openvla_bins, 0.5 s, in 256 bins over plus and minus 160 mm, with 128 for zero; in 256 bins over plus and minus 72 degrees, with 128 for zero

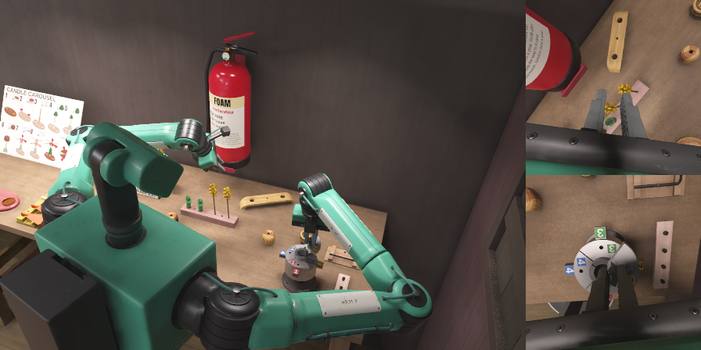R 143 196 1307, 1 77 64, 97 15 -19, 11. L -142 -31 1447, 35 42 83, 17 85 -50, 19. Base. Camera 1085, 3 -82 -58

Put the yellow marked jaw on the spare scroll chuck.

124 142 127 122 133 136 0 128 128 128 128 128 128 44 128 128 128
